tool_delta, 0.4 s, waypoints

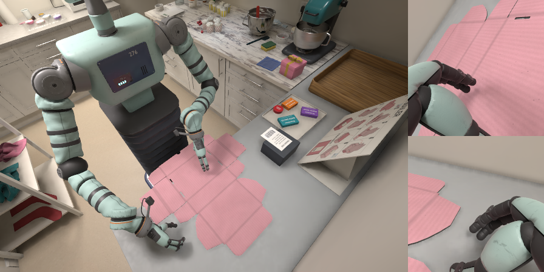R -146 744 135, 52 80 30, 54 -5 -84, 42, tips 13 12 105, 18 67 105, 3 67 105. L -65 742 429, 1 100 -2, -37 2 93, 81, tips 13 10 103, 18 -89 104, 3 -90 106. Base. Camera 1676, -6 79 60, 100 7 0

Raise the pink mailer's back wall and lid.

R502549510489531503501t500499500i500501499m500500500 L499501500500501500500t500500500i500500500m500501500
